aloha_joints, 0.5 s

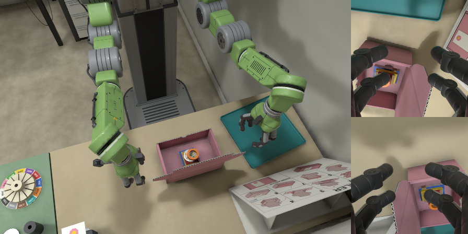R joints 6 32 62 16 134 142 -48, 634 -223 982, 0 14 -99, -98 18 3, 36, tips 19 -26 147, 18 26 147, -18 26 147, -18 -26 146. L joints 3 27 62 25 128 149 -46, 625 192 984, 1 -14 -99, 97 24 -2, 48, tips 19 31 147, 18 -32 147, -18 -32 147, -18 32 146. Torso joints 677. Base. Camera 925 -188 1826, -46 15 -88, 30 95 1
[0.054, 0.472, 1.074, 0.437, 2.236, 2.594, -0.811, 0.38, 0.019, 0.031, 0.147, 0.018, -0.032, 0.147, -0.018, -0.032, 0.147, -0.018, 0.032, 0.146, 0.112, 0.557, 1.075, 0.272, 2.333, 2.472, -0.844, 0.28, 0.019, -0.026, 0.147, 0.018, 0.026, 0.147, -0.018, 0.026, 0.147, -0.018, -0.026, 0.146, 0.677, 0.000, 0.000, 0.000]

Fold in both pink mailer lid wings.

[-0.024, 0.699, 0.763, 0.442, 2.390, 2.408, -0.793, 0.38, 0.019, 0.031, 0.147, 0.018, -0.033, 0.147, -0.018, -0.033, 0.147, -0.018, 0.032, 0.146, 0.034, 0.717, 0.828, 0.301, 2.442, 2.337, -0.823, 0.29, 0.019, -0.026, 0.147, 0.018, 0.026, 0.147, -0.018, 0.026, 0.147, -0.018, -0.026, 0.146, 0.677, 0.000, 0.000, 0.000]
